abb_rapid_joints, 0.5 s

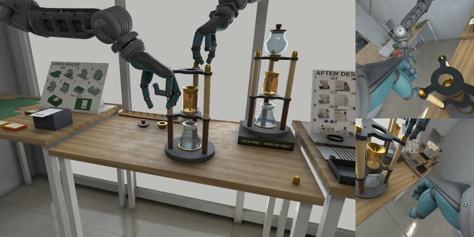R joints -9 29 -34 111 36 -54 -32, 325 -69 996, 0 0 -100, 42 91 1, 33, tips 15 23 124, 23 71 126, 6 71 126, -10 40 66. L joints 30 70 -82 136 38 -32 -3, 254 119 1102, 7 -6 -100, -25 97 -7, 25, tips 13 -31 122, 23 -71 125, 6 -71 126, -10 -40 66. Torso joints 660. Base. Camera 859 -290 1146, -84 44 -32, 46 89 1
T_ROB_R: MoveAbsJ [-9.3,28.5,-34.5,111.4,36.0,-53.7,-32.1], vmax, fine, tool0;
T_ROB_R: g_MoveTo 33.5;
T_ROB_R: Set_thumb [15.3,22.7,124.3];
T_ROB_R: Set_index [23.5,71.3,125.5];
T_ROB_R: Set_middle [6.4,71.1,125.5];
T_ROB_R: Set_ring [-9.9,40.1,65.7];
T_ROB_L: MoveAbsJ [30.2,70.0,-82.2,136.4,38.5,-31.7,-2.6], vmax, fine, tool0;
T_ROB_L: g_MoveTo 24.6;
T_ROB_L: Set_thumb [13.2,-31.5,121.6];
T_ROB_L: Set_index [23.4,-71.0,125.3];
T_ROB_L: Set_middle [6.4,-71.2,125.6];
T_ROB_L: Set_ring [-9.8,-40.2,66.1];
Set_torso [660.1];
Set_base [0.0,0.0,0.0];

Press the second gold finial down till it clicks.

T_ROB_R: MoveAbsJ [-9.3,28.6,-34.4,111.6,36.0,-53.9,-31.9], vmax, fine, tool0;
T_ROB_R: Set_thumb [15.1,22.3,124.5];
T_ROB_R: Set_index [23.4,71.5,125.6];
T_ROB_R: Set_middle [6.4,71.4,125.7];
T_ROB_R: Set_ring [-10.0,40.6,64.9];
T_ROB_L: MoveAbsJ [30.5,70.5,-81.8,137.4,39.0,-32.3,-2.2], vmax, fine, tool0;
T_ROB_L: g_MoveTo 42.9;
T_ROB_L: Set_thumb [16.8,-12.8,125.9];
T_ROB_L: Set_middle [6.4,-71.5,125.7];
T_ROB_L: Set_ring [-9.8,-40.2,66.2];
Set_torso [659.2];
Set_base [0.0,0.1,0.0];
